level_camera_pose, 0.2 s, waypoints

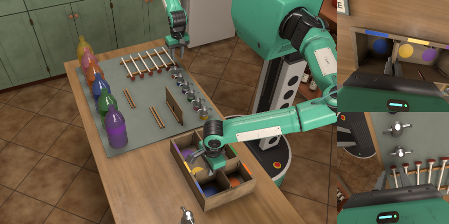R 30 959 1341, -1 100 0, -92 0 -39, 37. L 134 977 660, 0 100 1, -39 0 92, 5. Base. Camera 1055, -1 71 70, 100 2 0
R508740585499600500408500461037 L534744415500600501461500592005 B500500500

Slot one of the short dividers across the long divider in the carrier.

R507740585500600500408500460037 L533743415500600501461500592035 B501500500
